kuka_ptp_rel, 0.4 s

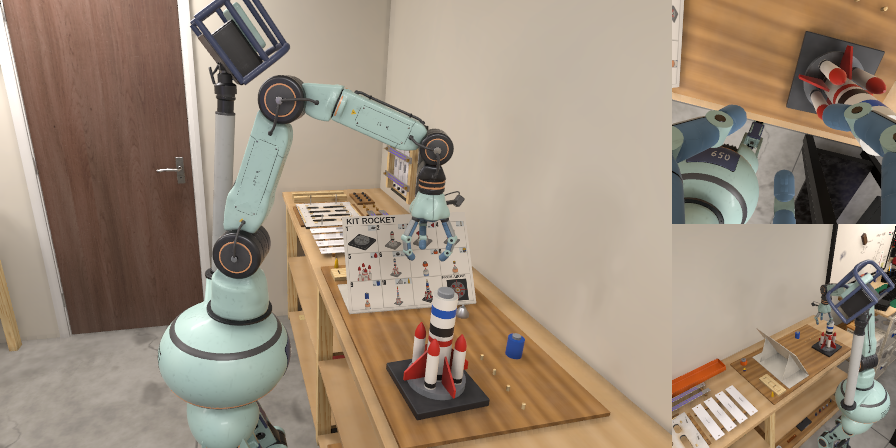R joints 19 6 100 2 68 85, 414 -136 1176, 1 1 -100, -25 -97 -1, 66, tips 0 -40 146, 36 21 147, -35 21 146. Torso joints 310. Base. Camera -32 -1039 1595, 22 91 -34, 97 -23 2

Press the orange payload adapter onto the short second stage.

PTP_REL {A1 0.10, A2 0.04, A3 -0.04, A4 0.04, A5 0.01, A6 -0.12}
GRIP(66.4)
SET_base({forward 0.1, left 66.8, turn_left -0.09})
